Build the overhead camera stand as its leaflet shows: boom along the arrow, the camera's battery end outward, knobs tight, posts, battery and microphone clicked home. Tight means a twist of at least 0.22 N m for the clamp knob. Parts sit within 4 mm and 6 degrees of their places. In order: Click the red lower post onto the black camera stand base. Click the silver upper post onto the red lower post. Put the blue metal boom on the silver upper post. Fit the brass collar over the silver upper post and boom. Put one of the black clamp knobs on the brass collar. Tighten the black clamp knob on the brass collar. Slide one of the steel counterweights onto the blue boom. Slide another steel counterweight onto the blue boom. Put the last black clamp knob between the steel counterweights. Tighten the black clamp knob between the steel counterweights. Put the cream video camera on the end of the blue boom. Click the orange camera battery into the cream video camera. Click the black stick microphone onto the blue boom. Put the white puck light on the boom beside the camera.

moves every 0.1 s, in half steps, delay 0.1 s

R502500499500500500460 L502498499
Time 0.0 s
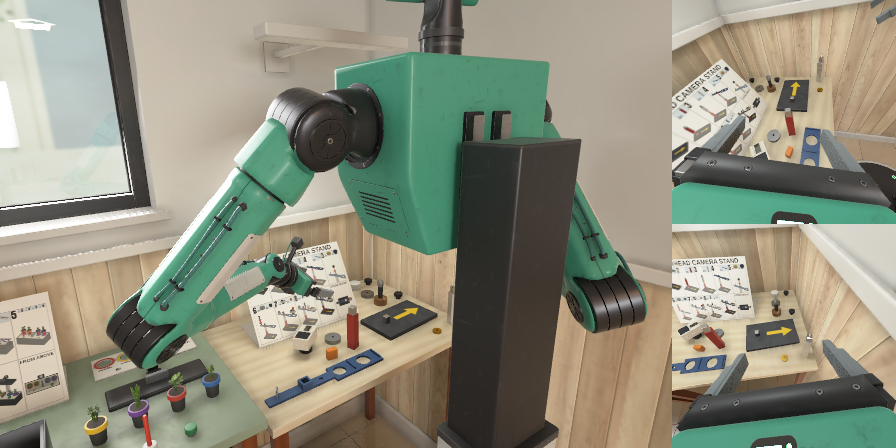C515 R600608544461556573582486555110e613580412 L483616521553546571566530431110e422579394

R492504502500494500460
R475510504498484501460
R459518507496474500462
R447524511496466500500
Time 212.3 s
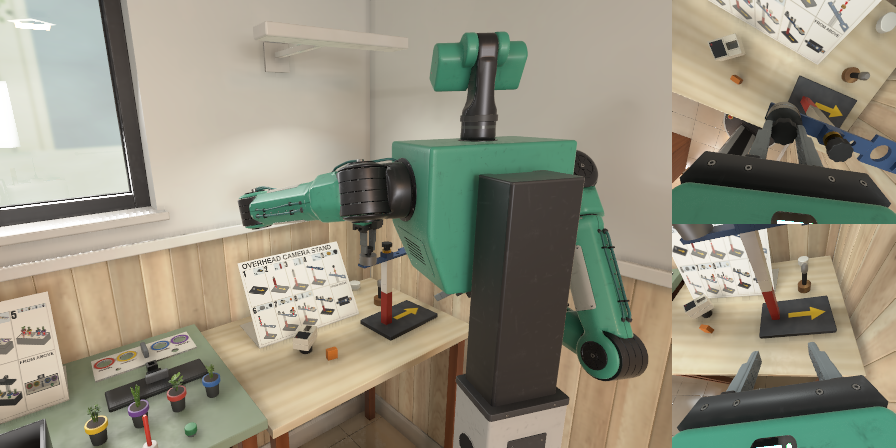C515 R582644553447565555572500569069e638623435 L523611572499600500571500571034e441562528

L504498498500552500500
L501498497500536500500
hold
hold
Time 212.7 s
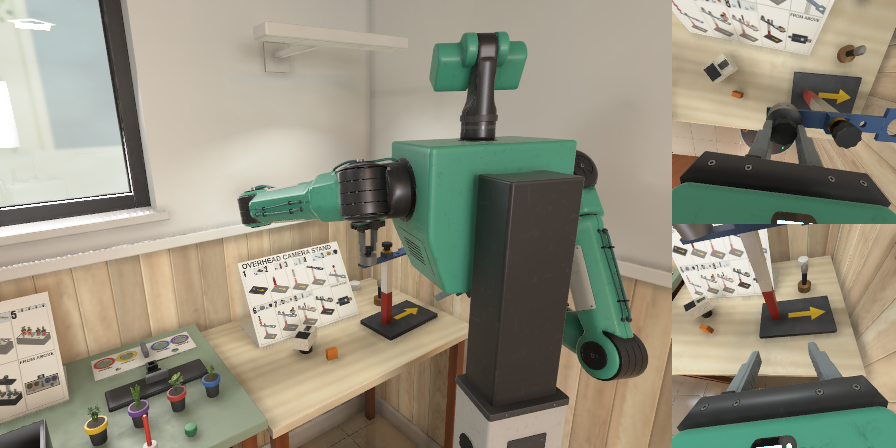C515 R582644553447565555572500569069e638623435 L523611572499600501585500553034e441561528

hold
L503498496
L503498496500504500513
hold
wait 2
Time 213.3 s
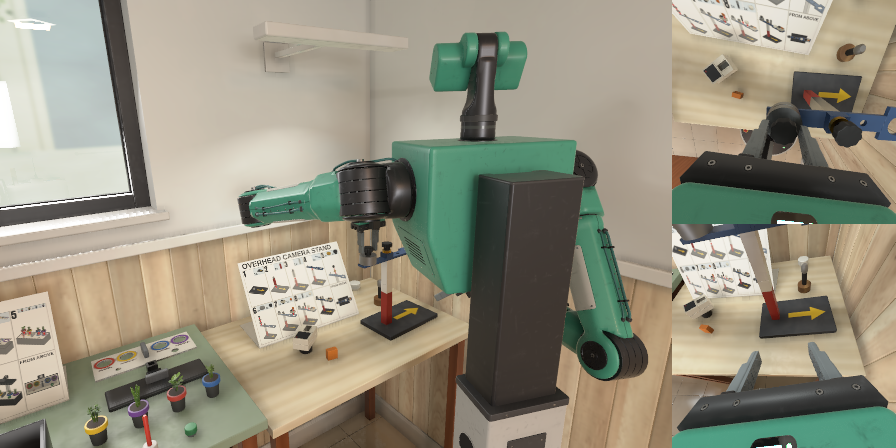C515 R582644553447565555572500569069e638623435 L523611572499600501585500552047e441561528

L502498499500522500500
L502498499500556500500
L502498499500580500500e500482504
L502498499500588500500
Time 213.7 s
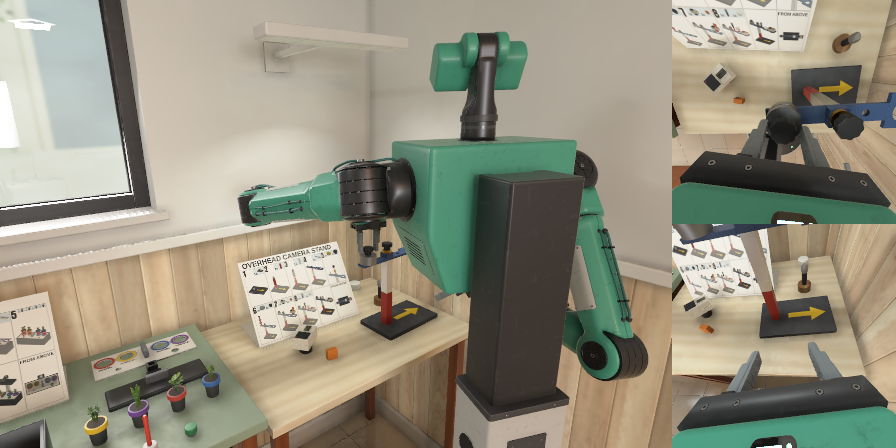C515 R582644553447565555572500569069e638623435 L523611572499600501596500527047e441559528

L501498497500590500500
L501498497498590501500
L502498499499568503500
L502498499500532500500
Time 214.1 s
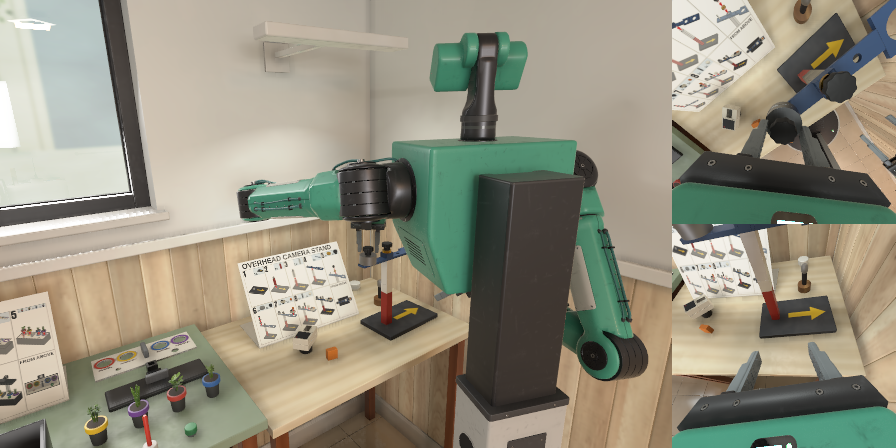C515 R582644553447565555572500569069e638623435 L523611572499600501593501462047e441557529

hold
L501498497500500500500
hold
L502484499
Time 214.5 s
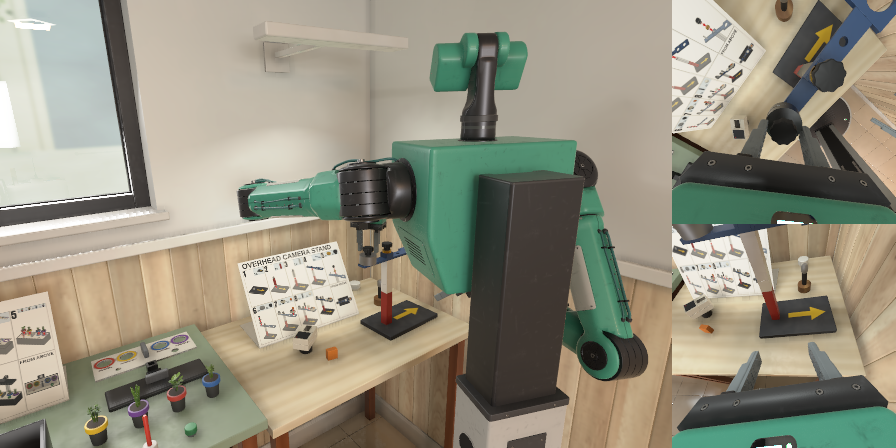C515 R582644553447565555572500569069e638623435 L523611572499600501589501455047e440557529

L502460499
L494440492504500498500
L475432481511498495500
L451458469519496493500
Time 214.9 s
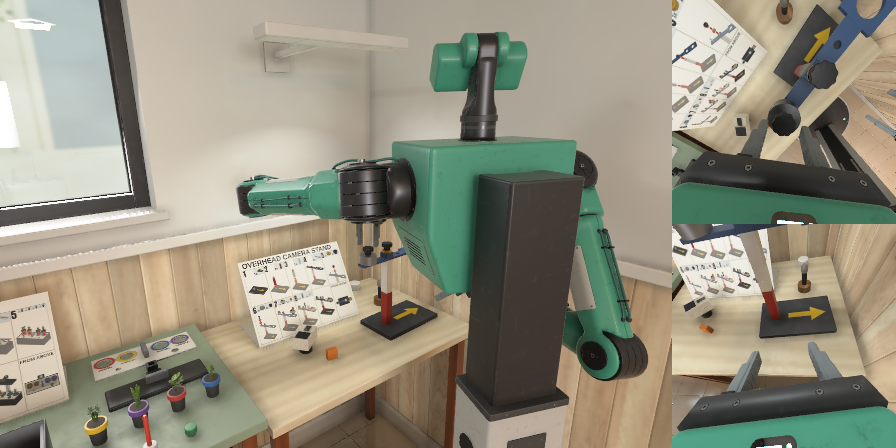C515 R582644553447565555572500569069e638623435 L522604572500600502589501455047e439553528

L434502462524494490500
L426540461527494486527e423518375
L431560470531494486500e433522368
L442574483531494486500
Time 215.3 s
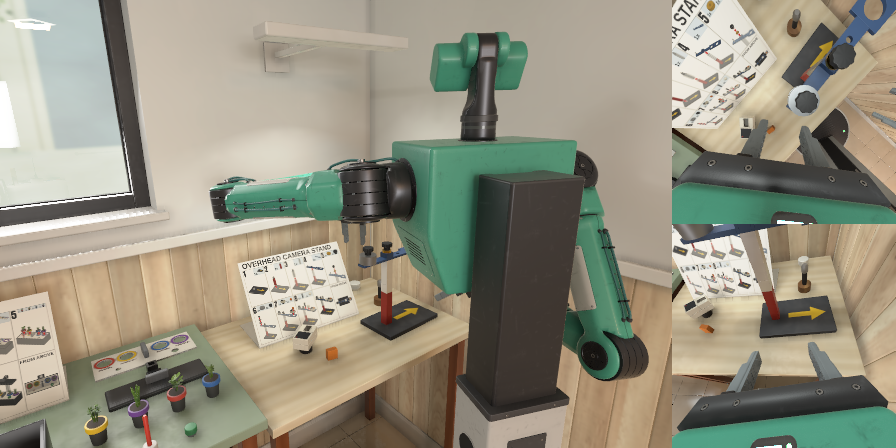C515 R582644553447565555572500570069e638623435 L509603565507598518591501459049e425553508

L455584496531496486500
L462590506532496488500
L466592508532494488500
L464590500530494489500
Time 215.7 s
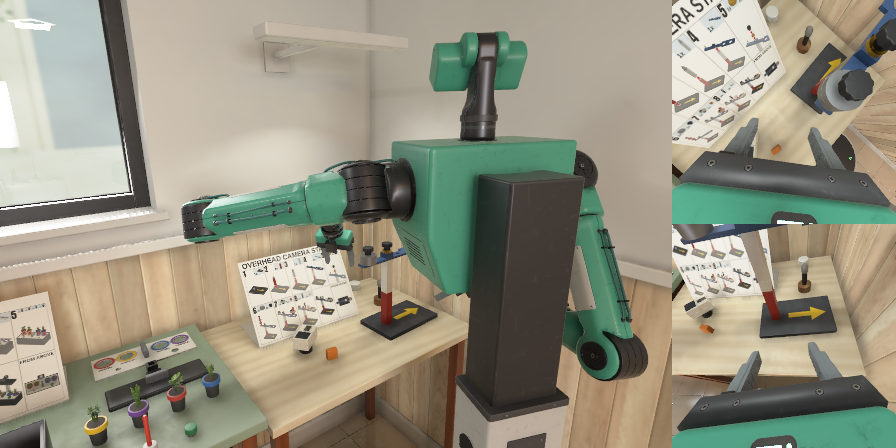C515 R582644553447565555572500569069e638623436 L497623564517588544593501463074e416562480

L457586486527496491500
L448580473523496493500
L442572462521496494500
L451556462517496494500
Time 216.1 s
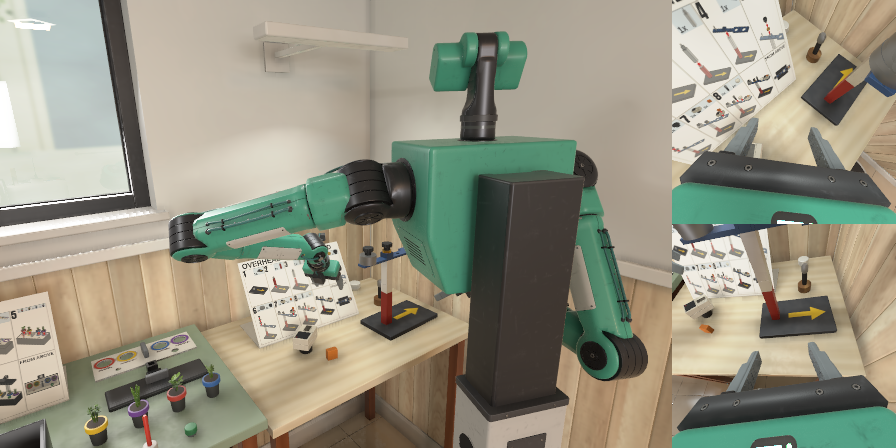C515 R582644553447565555572500570069e638623436 L488640562521579558594501466074e415565468

L468536472510498497500e504514446
L479524481506498499500e510530445
L482520482504498500500e515536445
L481518480506498499500e515530445
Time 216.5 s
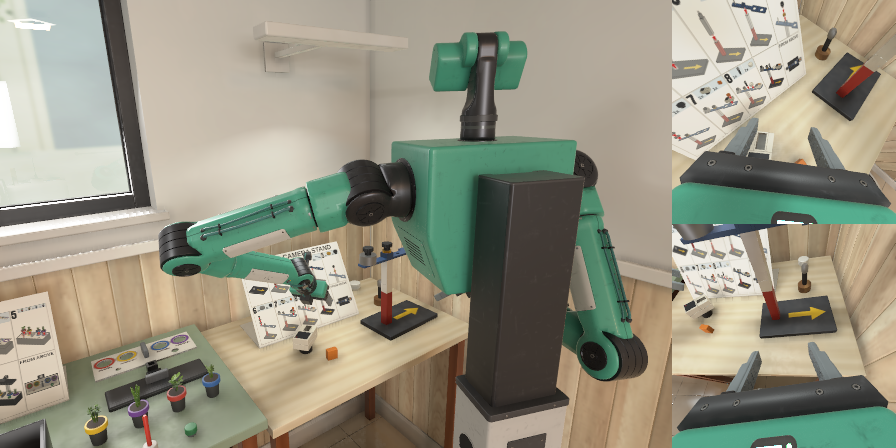C515 R582644553447565555572500569069e638623436 L480649556522572566595500468074e415567455

L478520480506498499500e515526450
L476524479505498497500e518526448
L472530476507498496500e523530443
L468534473508498498500e525530440
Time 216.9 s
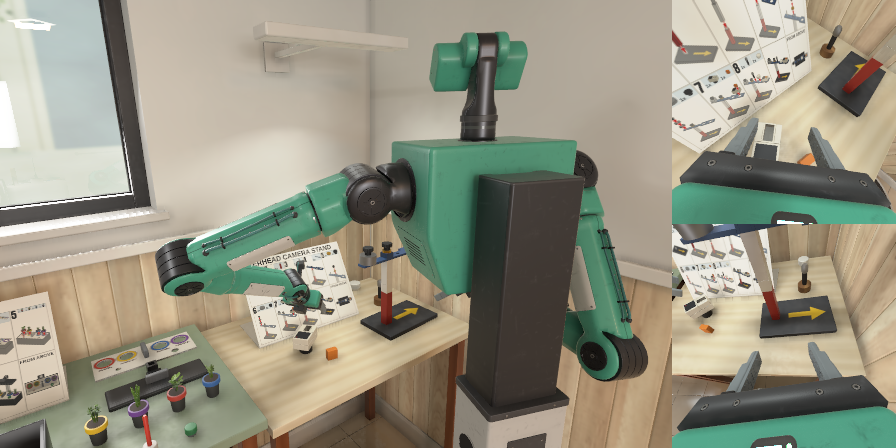C515 R582644553447565555572500569069e638623436 L474655551522569569595500470074e420575440

L471536474508498498500e526530449
L478538484506498499500e525532465
L486536494504498500500e521532480
L495520498e512520489
